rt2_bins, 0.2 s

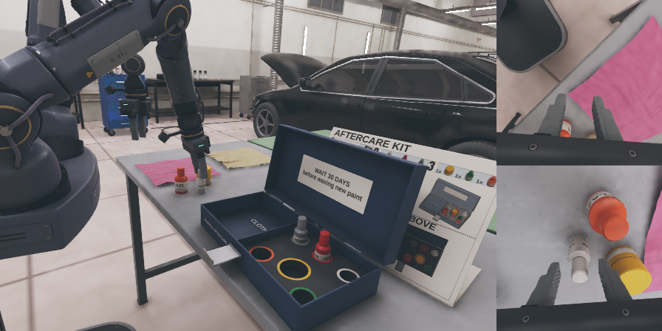R 467 106 75, 20 3 -98, -14 99 0, 47. L 295 255 171, 0 0 -100, 60 80 0, 32. Base. Camera 247 -770 403, 38 87 -32, 92 -39 4

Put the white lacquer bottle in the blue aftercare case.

0 128 128 125 128 128 128 146 128 128 128 128 128 128 180 128 128 128
